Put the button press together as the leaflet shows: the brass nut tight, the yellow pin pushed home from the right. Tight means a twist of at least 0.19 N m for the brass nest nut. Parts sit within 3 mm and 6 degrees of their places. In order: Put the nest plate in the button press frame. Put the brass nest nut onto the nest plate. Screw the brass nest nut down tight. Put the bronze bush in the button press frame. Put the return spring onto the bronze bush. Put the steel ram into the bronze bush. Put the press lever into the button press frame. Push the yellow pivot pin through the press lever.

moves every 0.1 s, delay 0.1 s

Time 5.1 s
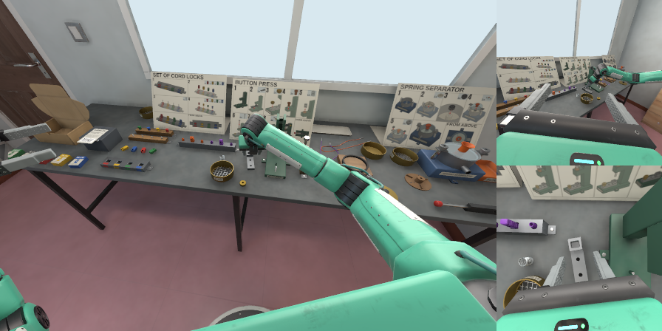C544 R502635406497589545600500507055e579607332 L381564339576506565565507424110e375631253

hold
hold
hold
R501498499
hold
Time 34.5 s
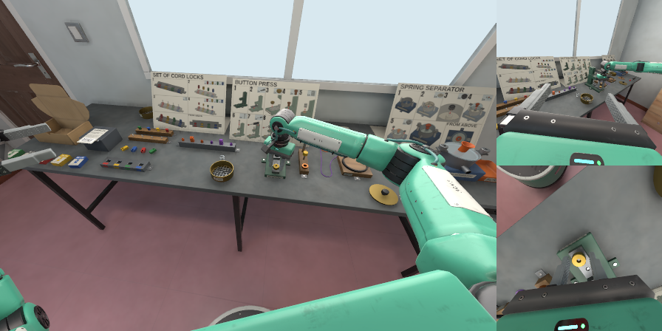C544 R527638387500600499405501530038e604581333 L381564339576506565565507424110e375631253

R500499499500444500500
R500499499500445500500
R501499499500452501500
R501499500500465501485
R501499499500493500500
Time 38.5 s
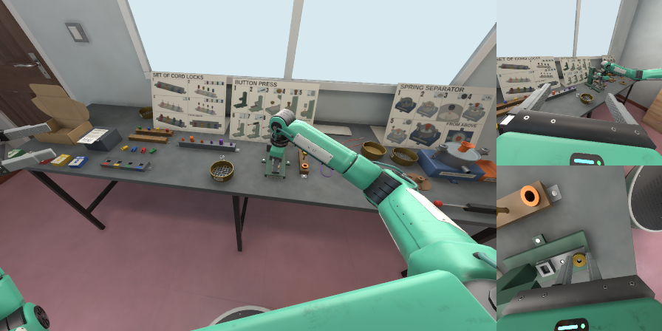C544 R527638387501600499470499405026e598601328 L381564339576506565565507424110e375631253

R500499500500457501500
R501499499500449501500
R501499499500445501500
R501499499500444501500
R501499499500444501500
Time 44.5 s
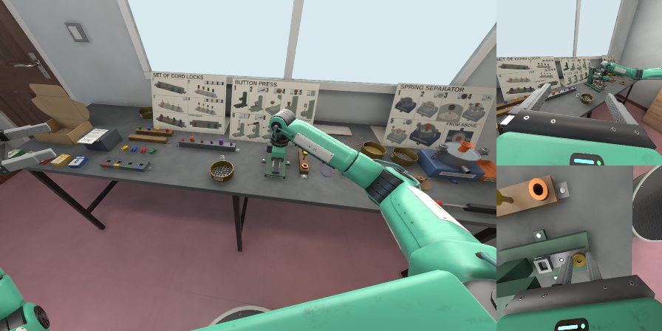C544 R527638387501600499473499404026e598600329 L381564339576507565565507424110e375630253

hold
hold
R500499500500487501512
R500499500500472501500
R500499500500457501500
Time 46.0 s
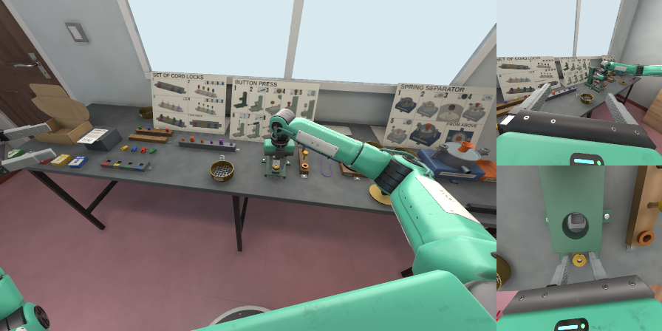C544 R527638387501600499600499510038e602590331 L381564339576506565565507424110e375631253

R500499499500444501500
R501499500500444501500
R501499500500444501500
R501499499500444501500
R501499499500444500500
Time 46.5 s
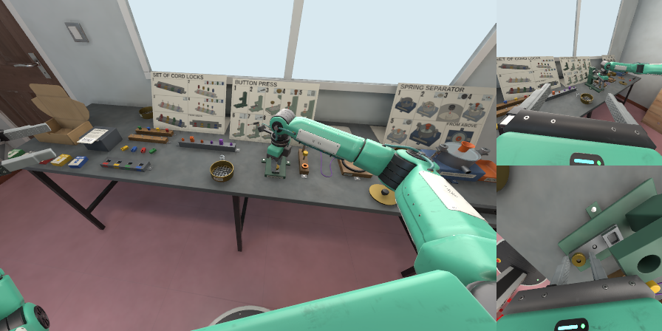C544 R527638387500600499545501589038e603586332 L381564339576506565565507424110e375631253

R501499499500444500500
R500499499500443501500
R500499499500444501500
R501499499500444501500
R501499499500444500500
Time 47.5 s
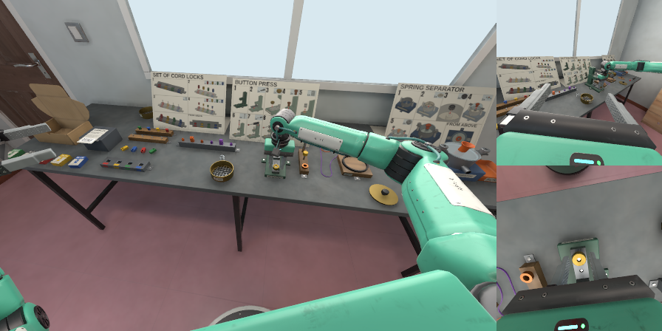C544 R527638387500600499400500501038e605580333 L381564339576506565565507424110e375631253

R500499500500452501500
R501499499500466500485
R501499499500493500500
R501499499500519500500
R501499499500540500500
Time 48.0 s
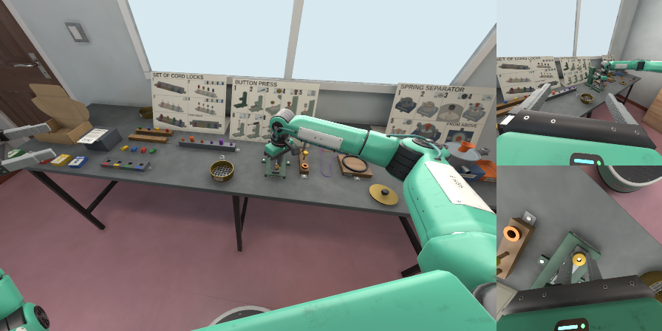C544 R527638387501600499421500439027e605578334 L381564339576506565565507424110e375631253

R501499499500551499496
R501499499500556499500
R500499500500557500500
R500499500500557500500
R500499500500556499500
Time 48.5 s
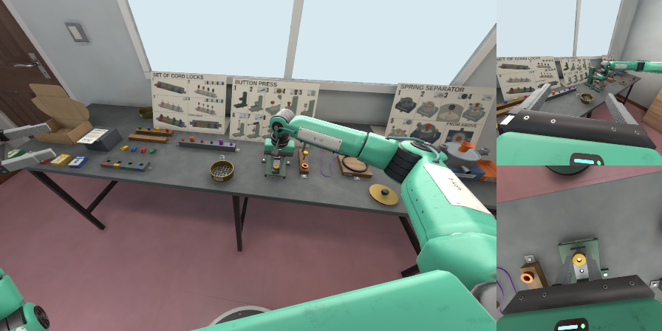C544 R527638387500600499405501531026e604581333 L381564339576506565565507424110e375631253

R500499500501556499500
R500499500501556499500
R500499500501556500500
R500499500501557500500
R500499500501557500500
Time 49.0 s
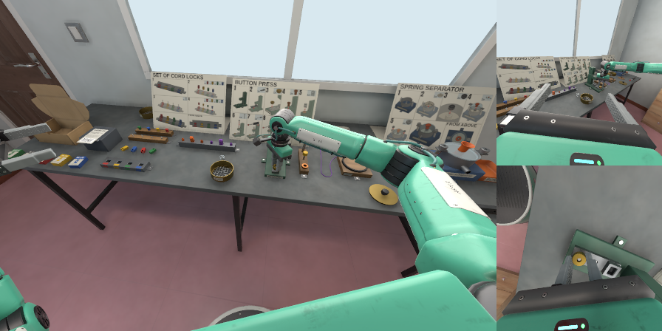C544 R527638387501600499476501597026e604584333 L381564339576507565565507424110e375631253

R500499500501556500500
R500499500501556500500
R500499500500556500500
R500499500500557499500
R500499500501557499500
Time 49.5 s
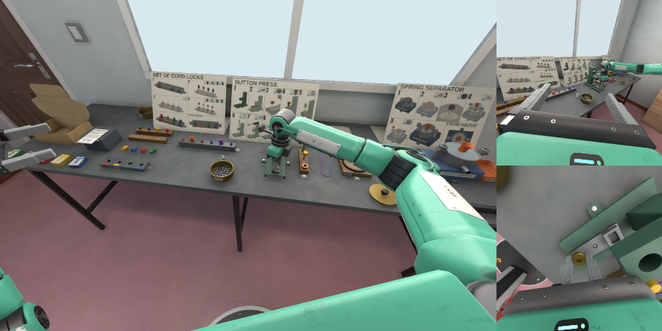C544 R527638387500600498570501572026e603588332 L381564339576506565565507424110e375630253

R500499501501556499500
R500499501501556500500
R500499501501556500500
R500499500501557499500
R500499500501557499500
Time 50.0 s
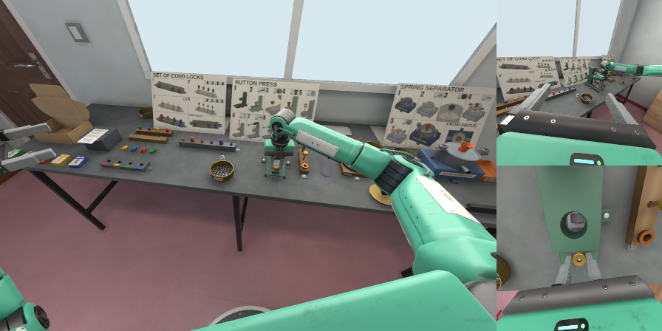C544 R527638387500600498598499479026e602592331 L381564339576506565565507424110e375631253

R500499500501556499500
R500499500501556500500
R500499500500556500500
R500499500500556500500e492514498
R500499500500555499500
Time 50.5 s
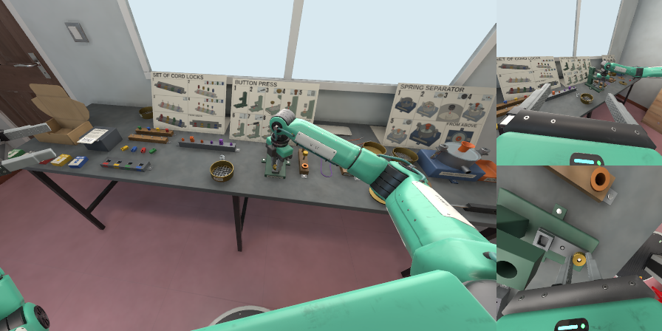C544 R527638387500600499534499406026e600597330 L381564339576506565565507424110e375631253

R500499500501547499500
R500499500501537500500
R500499500501521500500
R500499500500508500500
hold
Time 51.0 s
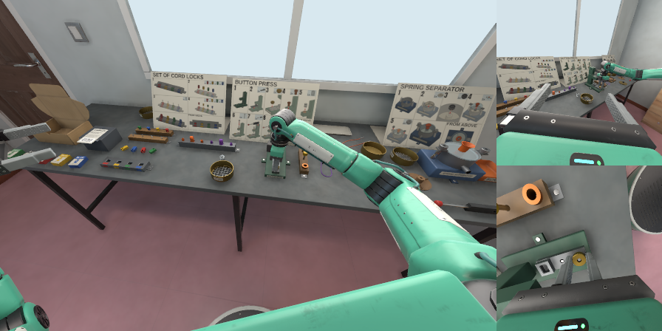C544 R527638387501600499471499404026e598600329 L381564339576506565565507424110e375630253

hold
R500499500500486501512
R500499500500471501500
R501499500500457501500
R501499499500449501500
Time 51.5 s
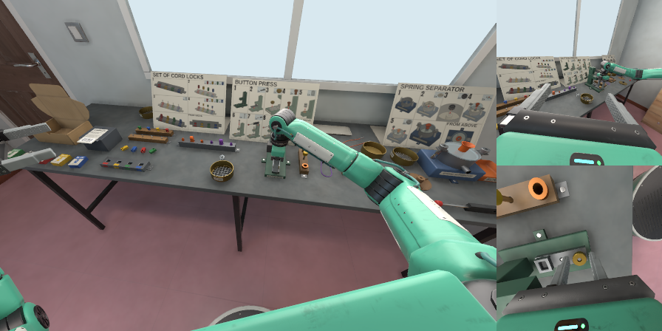C544 R527638387501600499496499400038e599598329 L381564339576507565565507424110e375630253

R501498499500445501500
R501499499500444501500
R501500499500444501500
R500499499501444501500
R500499499500444501500
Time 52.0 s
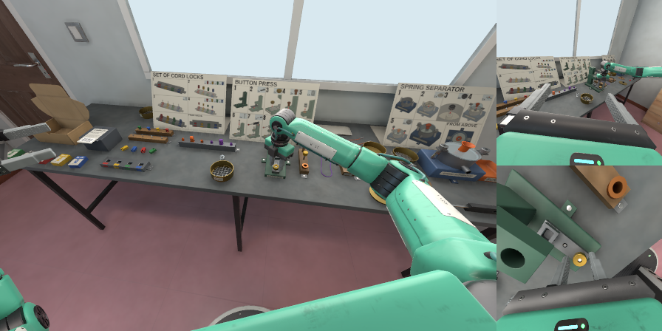C544 R527638387500600499575499434038e601594330 L381564339576506565565507424110e375630253

R501499499500444500500
R501499499500444501500
R501499499500443501500
R501499499500444501500
R500499499500444501500
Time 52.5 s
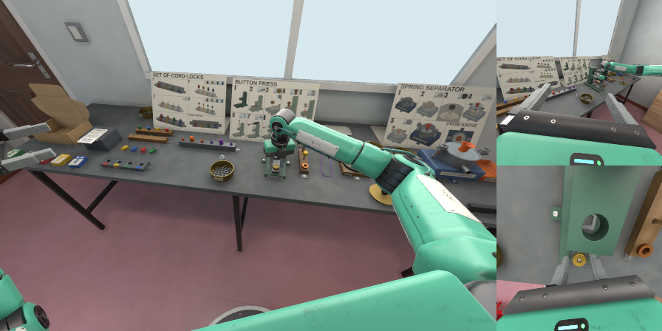C544 R527638387501600499596500529038e603589331 L381564339576506565565507424110e375630253

R500499499500444501500
R501498500500444501500
R501499499500444501500
R501499499500443501500
R501499499500444500500
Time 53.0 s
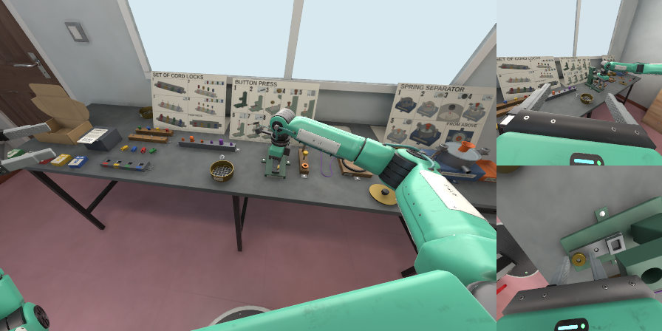C544 R527638387500600499526501596038e603585332 L381564339576506565565507424110e375630253

R501499500500444500500
R500499499500444501500
R500499499500444501500
R501499499500444501500
R501499499500443501500
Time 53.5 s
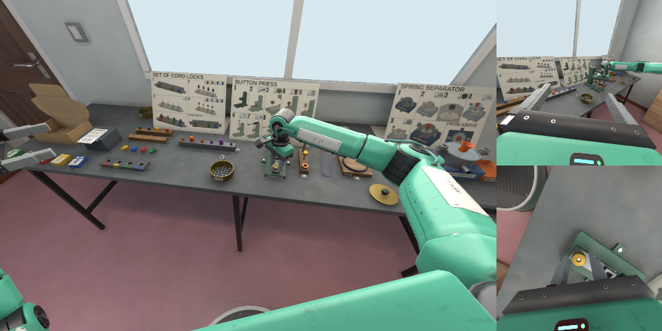C544 R527638387501600499425501566038e604581333 L381564339576506565565507424110e375630253

R500499499500444501500
R500499499500444500500
R501499500500444500500
R501499499500445500500
R500499499500452501500
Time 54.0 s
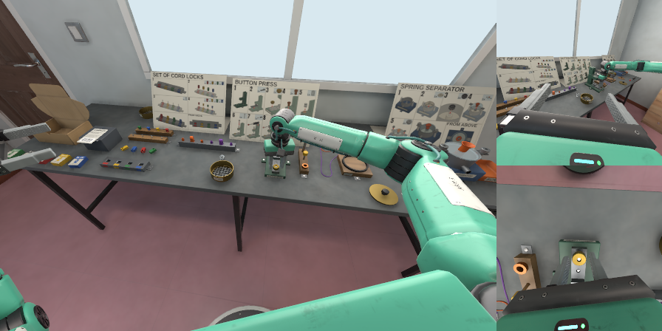C544 R527638387501600499402500481038e604579333 L381564339576506565565507424110e375630253

R500499499500465501462
R501499499500493500500
R501499499500520500500
R501499499500540499500
R501499499500551499500
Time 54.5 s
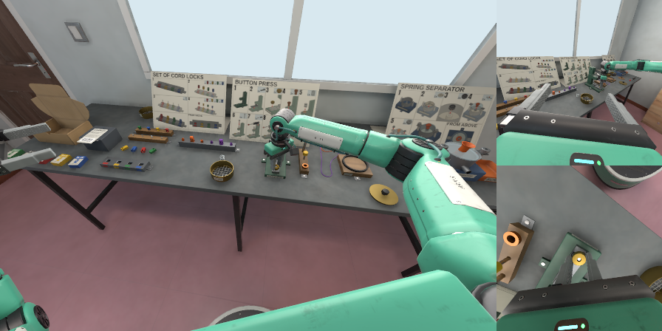C544 R527637387500600499411500454026e605579333 L381564339576506565565507424110e375630253

R501499499500556499500
R501499499500557500500
R500499499500556499500
R500499499500556499500
R500499499500556499500
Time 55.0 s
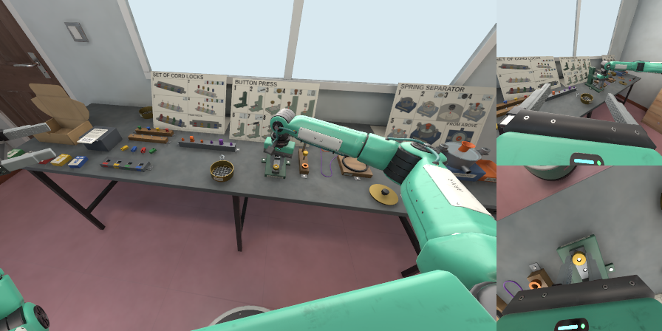C544 R527638387500600499409501541026e604581333 L381564339576506565565507424110e375630253

R500499499500556500500
R500499500501556500500
R500499500501556499500
R500499500500557499500
R500499500500557500500
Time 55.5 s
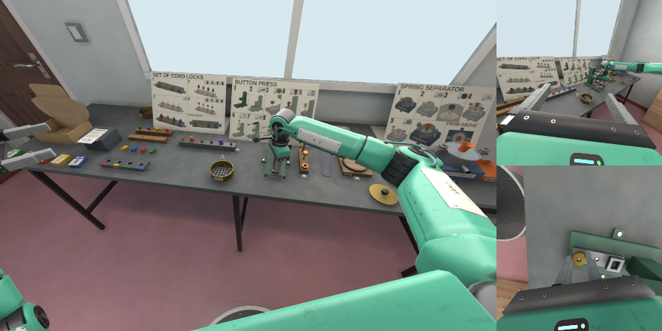C544 R527638387501600499486501599026e604584333 L381564339576507565565507424110e375630253

R500499500501557500500
R500499500501556500500
R500499500501556499500
R500499500501554499500
R501499500500542500500
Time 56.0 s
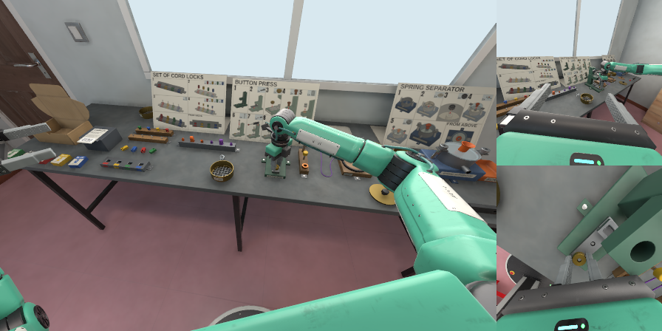C544 R527638387500600499576500564027e603587332 L381564339576507565565507424110e375630253

R501499499500528500500
R501499499500499500500
hold
hold
hold
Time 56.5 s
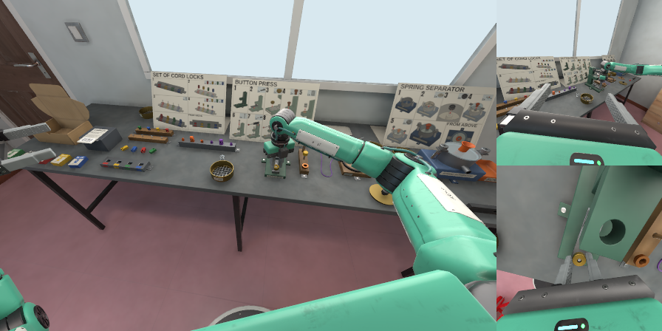C544 R527637387500600499593500537026e603589331 L381564339576506565565507424110e375630253

hold
R501499499500503500500
R501499499500506500500
R501499499500508500500
R501499499500509500500
R501499500500507500500
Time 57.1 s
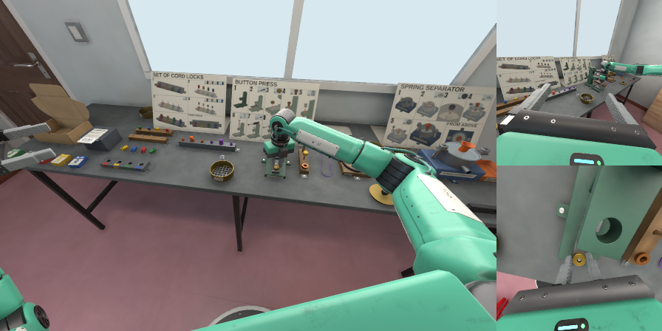C544 R527637387500600499595500532026e603589331 L381564339576506565565507424110e375630253

R501499500501505500500
R501499500501504500500
R501499499500503500500
R501499499500503500500
R501499499500503500500
